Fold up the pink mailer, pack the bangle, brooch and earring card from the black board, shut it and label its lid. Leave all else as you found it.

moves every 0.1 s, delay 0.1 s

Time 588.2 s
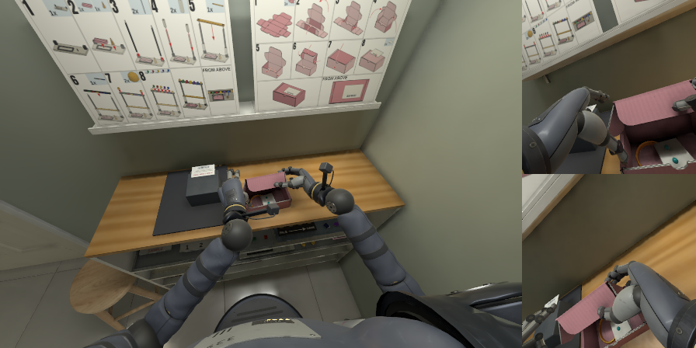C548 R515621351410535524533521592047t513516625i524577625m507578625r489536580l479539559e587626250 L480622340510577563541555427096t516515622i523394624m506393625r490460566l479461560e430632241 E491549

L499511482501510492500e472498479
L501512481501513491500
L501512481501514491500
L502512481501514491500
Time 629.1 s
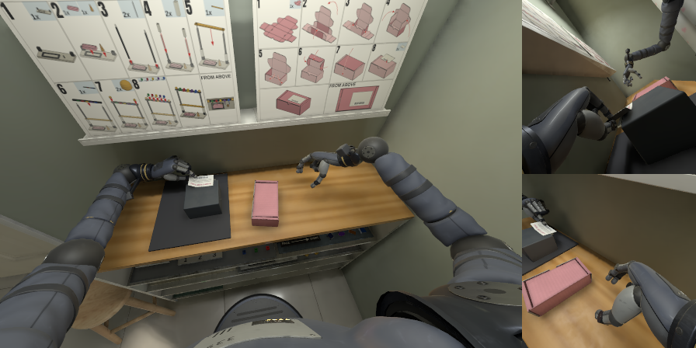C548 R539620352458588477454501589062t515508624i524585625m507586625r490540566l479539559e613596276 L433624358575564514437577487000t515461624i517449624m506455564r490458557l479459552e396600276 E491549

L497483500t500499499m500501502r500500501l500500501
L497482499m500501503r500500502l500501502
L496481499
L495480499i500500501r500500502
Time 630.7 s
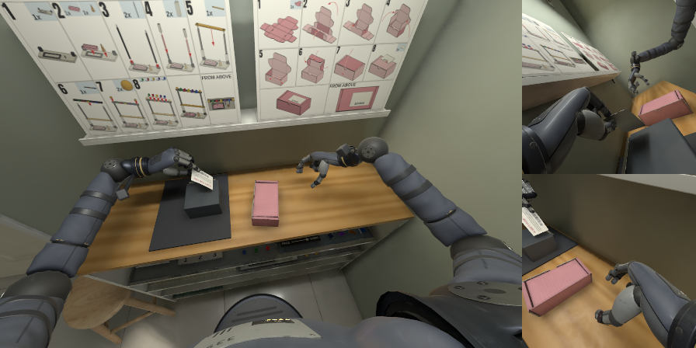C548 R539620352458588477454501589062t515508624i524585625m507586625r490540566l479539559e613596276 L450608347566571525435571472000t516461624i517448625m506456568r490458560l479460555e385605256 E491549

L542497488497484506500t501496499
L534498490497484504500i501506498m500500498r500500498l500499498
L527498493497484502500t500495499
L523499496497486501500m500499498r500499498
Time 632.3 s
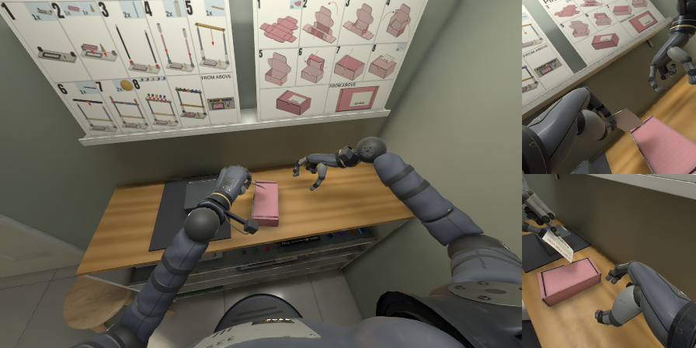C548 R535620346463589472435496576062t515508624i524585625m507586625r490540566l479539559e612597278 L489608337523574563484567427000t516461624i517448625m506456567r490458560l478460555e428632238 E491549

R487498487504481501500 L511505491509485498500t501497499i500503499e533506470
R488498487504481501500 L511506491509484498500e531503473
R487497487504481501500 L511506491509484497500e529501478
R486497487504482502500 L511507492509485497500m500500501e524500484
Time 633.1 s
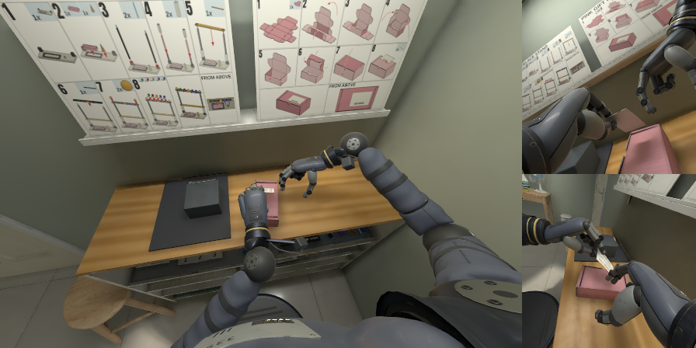C548 R524618334478592466404486525062t515508624i524585625m507586625r490540566l479539559e603600286 L497617332499556583516582445000t516461624i517449625m506456568r490459561l478460555e445634225 E491549

hold
hold
hold
L499505500
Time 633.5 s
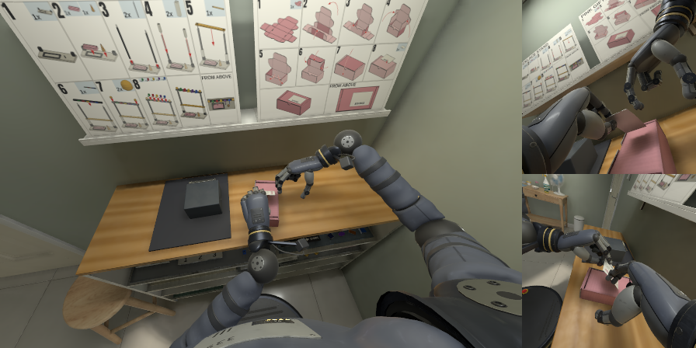C548 R523617334479592467403486522062t515508624i524585625m507586625r490540566l479539559e602600287 L497618332499556583516582445000t516461624i517449625m506456568r490459561l478460555e445634225 E491549

R498502500 L499511499
R489508502 L500513498
R480514504 L500512496
R476516505 L499511495
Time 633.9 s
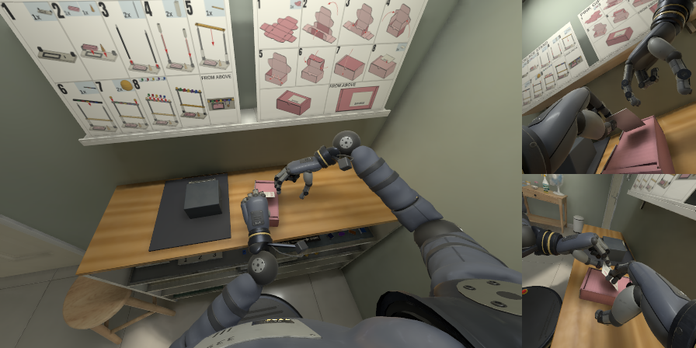C548 R520620334479592466404487523062t515508624i524585625m507586625r490540566l479539559e599602289 L497622331499556583516582445000t516461624i517449625m506456568r490459561l478460555e443634224 E491549

R476516505 L499510494
R485510502 L500510493
L500510493
L500506496
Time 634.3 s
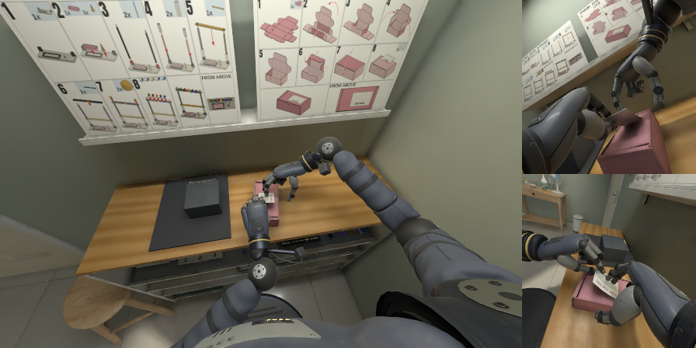C548 R512625336479592466403487523062t515508624i524585625m507586625r490540566l479539559e595605290 L497627329499556583516582445000t516461624i517449625m506456568r490459561l478460555e442634222 E491549

hold
hold
hold
hold
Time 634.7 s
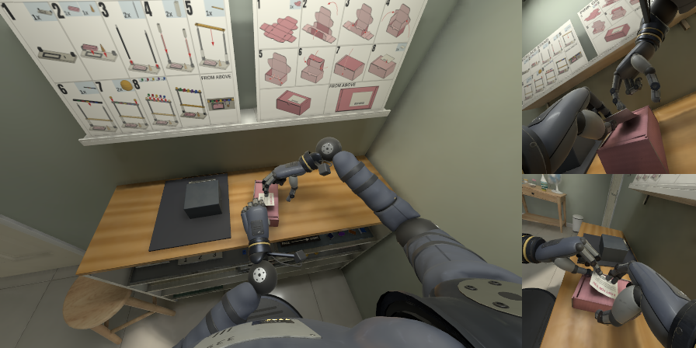C548 R512625335479592467404486523062t515508624i524585625m507586625r490540566l479539559e595605290 L497628328499556583516582445000t516461624i517449625m506456568r490459561l478460555e441634222 E491549

hold
hold
hold
R499509500
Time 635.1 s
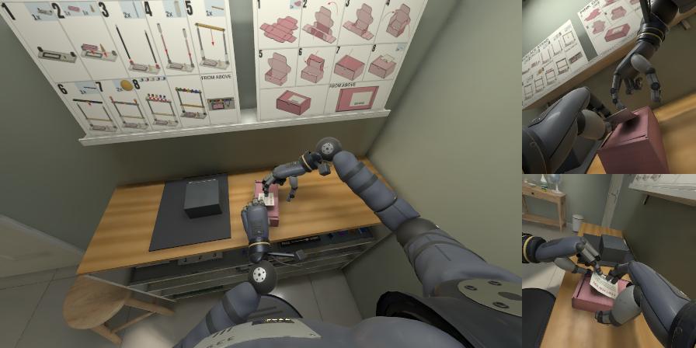C548 R512625336479592467404486523062t515508624i524585625m507586625r490540566l479539559e595605290 L497627328499556583516582445000t516461624i517449625m506456568r490459561l478460555e441634222 E491549

R499518500
R500519500
R500515500
R500512500
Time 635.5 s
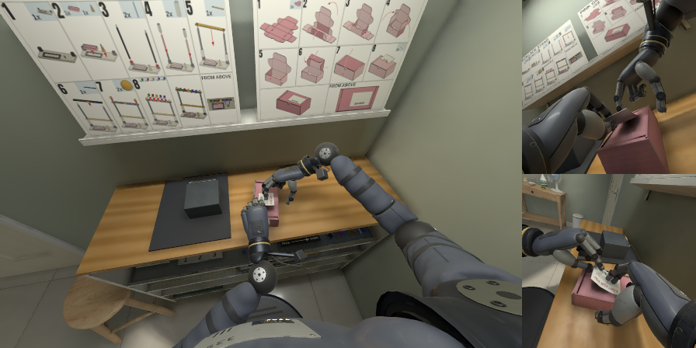C548 R512632336479592466404487523062t515508624i524585625m507586625r490540566l479539559e594607288 L497627328499556583516582445000t516461624i517449625m506456568r490459561l478460555e441634222 E491549

R500510500
R501509499m499500501
R501509499m498500502
hold
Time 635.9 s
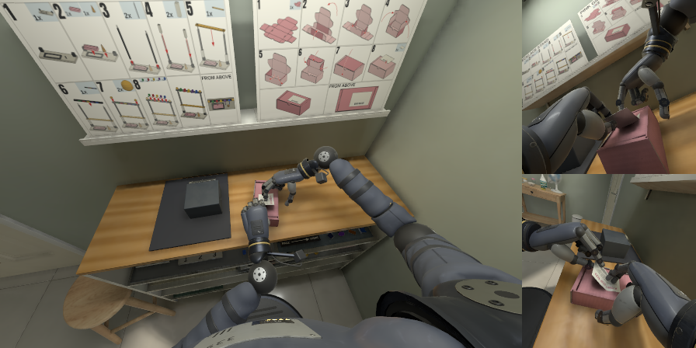C548 R512633336477592468404484523062t515508624i524586625m508586623r490540566l479539559e594608288 L497628328499556583516582445000t516461624i517449625m506456568r490459561l478460555e441634222 E491549

Rm497500503
Li500502499
Rm496500503 Lt500499500i500501500
Rm496500503 Lt500501500i500499500
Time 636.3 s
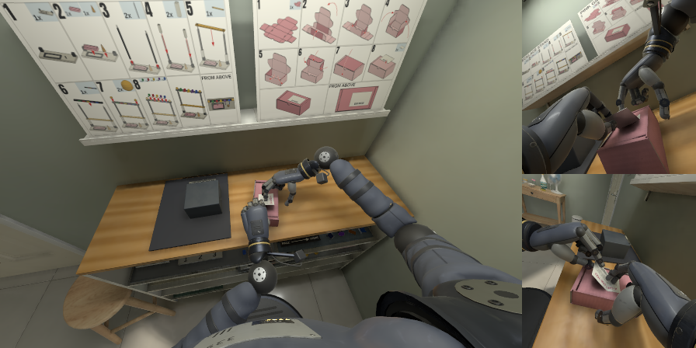C548 R512633336477592468404483522062t515508624i524586625m508585624r490540566l479539559e594608288 L497628328499556583516582445000t516461624i517449625m506456568r490459561l478460555e441634222 E491549

R500509499498500497500 Lt500503500i500498500
R501509500 Lt500504500i499496500
R501509500m497501503 Lt500504500i499495500
Lt500505500i499493500m500500503r500500502l500500502
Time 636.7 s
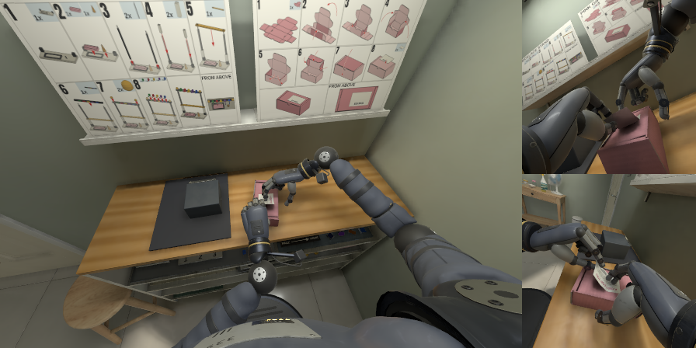C548 R512633336476592468404483522062t515508624i524585625m507585625r490540566l479539559e594608288 L497627328499556583516582445000t516465624i516446625m506456568r490459561l478460555e441634222 E491549

Lt499505500m500501504r500501503l501501503
Lt500504500
Lt500503500i500498500m500500502r500501503l501501503
Lm500500502r500500502l500500502
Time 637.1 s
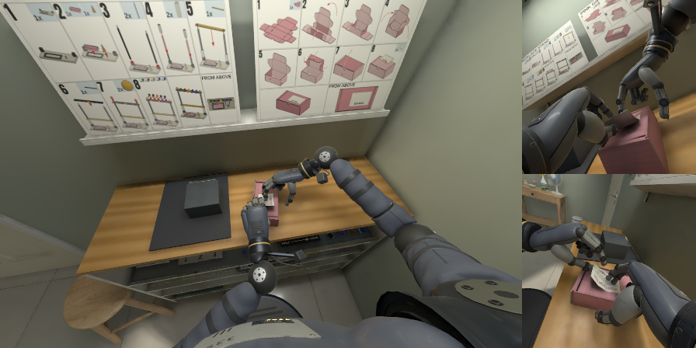C548 R512633336476592468404483522062t515508624i524585625m507585625r490540566l479539559e594608288 L497627328499556583516582445007t515470624i516441625m506457572r490460564l479461558e441634222 E491549

Rm497502502 Lr500500502
L499501501
L499501497r500500501
Rm496502502 L499502492t500499500
